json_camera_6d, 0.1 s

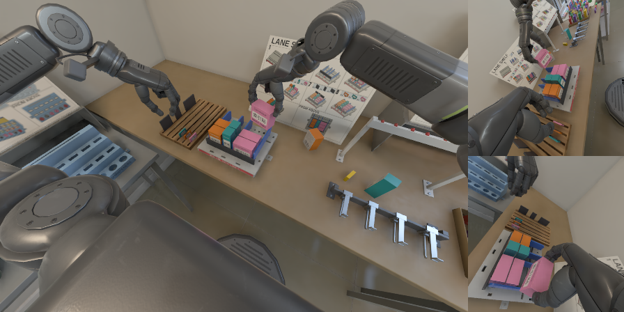R 90 -147 460, 3 58 81, -68 -58 44, 66, tips 15 6 124, 23 87 125, 6 87 125, -10 42 56, -22 42 51. L -199 -131 456, 3 58 82, -96 23 -13, 16, tips 14 -31 124, 24 -62 125, 6 -62 125, -10 -40 66, -22 -39 60. Base. Head 29 52. Camera 500, -3 -57 -82
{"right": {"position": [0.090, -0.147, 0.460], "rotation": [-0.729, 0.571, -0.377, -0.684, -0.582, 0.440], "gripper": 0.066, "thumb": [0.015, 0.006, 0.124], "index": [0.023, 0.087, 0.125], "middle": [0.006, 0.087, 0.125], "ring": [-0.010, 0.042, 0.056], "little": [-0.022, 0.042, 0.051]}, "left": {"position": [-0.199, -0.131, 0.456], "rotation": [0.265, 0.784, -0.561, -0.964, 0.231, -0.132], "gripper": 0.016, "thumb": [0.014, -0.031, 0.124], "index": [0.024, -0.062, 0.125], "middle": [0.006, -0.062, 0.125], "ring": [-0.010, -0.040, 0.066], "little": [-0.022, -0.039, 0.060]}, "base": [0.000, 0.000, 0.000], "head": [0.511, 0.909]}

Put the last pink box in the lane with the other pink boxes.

{"right": {"position": [0.076, -0.155, 0.468], "rotation": [-0.551, 0.689, -0.470, -0.834, -0.436, 0.339], "gripper": 0.051, "thumb": [0.015, 0.021, 0.124], "index": [0.024, 0.080, 0.125], "middle": [0.006, 0.080, 0.125], "ring": [-0.010, 0.042, 0.056], "little": [-0.021, 0.041, 0.052]}, "left": {"position": [-0.199, -0.131, 0.455], "rotation": [0.265, 0.784, -0.562, -0.964, 0.231, -0.132], "gripper": 0.016, "thumb": [0.015, -0.032, 0.124], "index": [0.024, -0.062, 0.125], "middle": [0.006, -0.062, 0.125], "ring": [-0.010, -0.040, 0.065], "little": [-0.021, -0.039, 0.060]}, "base": [0.000, 0.000, 0.000], "head": [0.510, 0.909]}
